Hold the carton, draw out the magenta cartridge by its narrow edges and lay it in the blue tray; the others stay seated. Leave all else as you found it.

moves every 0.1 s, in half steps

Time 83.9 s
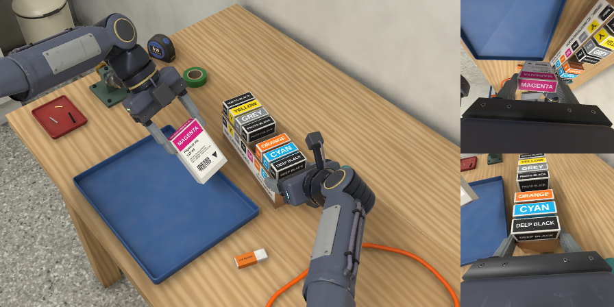C547 R518716435464560572589500545076e517671318 L470690435552579469569483571070e398623389

L461554482470490482500
L466558483470490482500
L466560483469488480500
L466560485469488480500
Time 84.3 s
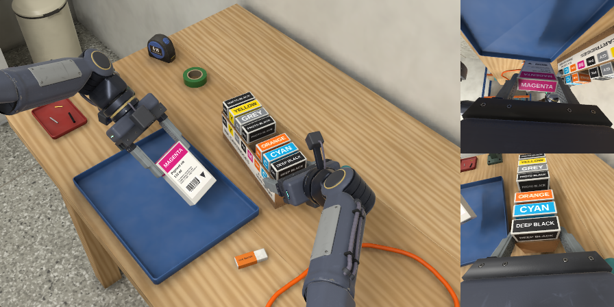C547 R518715435464560572589500545089e516671318 L462703431565563457560491579070e391628395

L468556486472490484500
L475554487477492487500
L483550489484494491500
R501496496 L490542494493498495500e491536524
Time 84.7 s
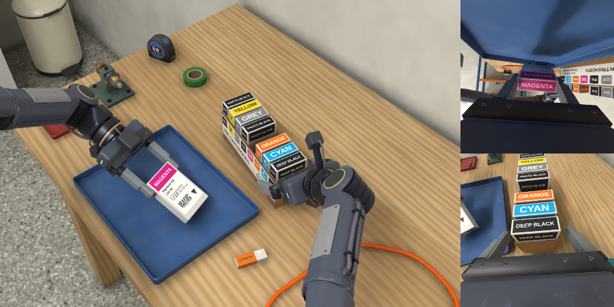C547 R518716435464560572589500545110e516671318 L457715429574548452555499584070e388637402

R504482491 L492536500
R505464485 L489534504
R509444476 L485536507
R514432468 L483546508
